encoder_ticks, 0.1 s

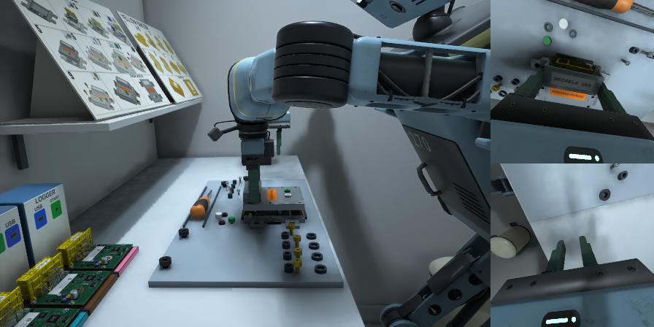R joints 144 62 -114 117 -82 83 -39, 452 -312 93, 0 -1 -100, 100 2 0, 28. L joints 129 13 -101 92 99 -81 78, 492 8 69, 0 0 -100, 1 -100 0, 94. Torso joints 365. Base. Camera 451 759 308, 8 -97 -23, -100 -7 -4
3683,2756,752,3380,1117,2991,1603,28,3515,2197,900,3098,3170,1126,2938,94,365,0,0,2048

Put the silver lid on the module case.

3682,2756,752,3381,1117,2991,1603,28,3513,2198,899,3100,3168,1127,2939,84,365,0,0,2048
